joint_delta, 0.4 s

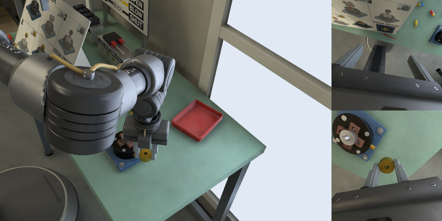R joints 107 79 -126 114 -71 -5 -102, 361 -521 90, 0 0 -100, 72 -70 0, 35. L joints 134 -3 -94 119 -60 34 -140, 315 -33 351, 0 0 -100, 0 -100 0, 110. Torso joints 806. Camera 53 -922 749, 49 53 -70, 78 -62 7

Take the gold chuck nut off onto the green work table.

R457503502469539486646490 L500500500500500500500500
